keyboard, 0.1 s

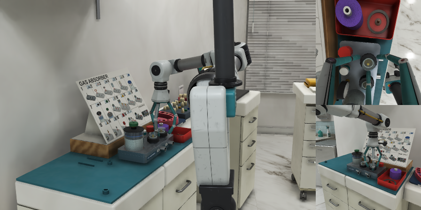R 10 584 1829, 0 100 0, 63 0 -78, 60, tips 0 -36 199, 32 18 200, -31 18 199. Base. Camera 665, 0 24 97, 100 1 0

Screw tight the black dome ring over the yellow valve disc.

> q11 x1 thumb 0 2 0 index -2 -2 0 middle 2 -2 0
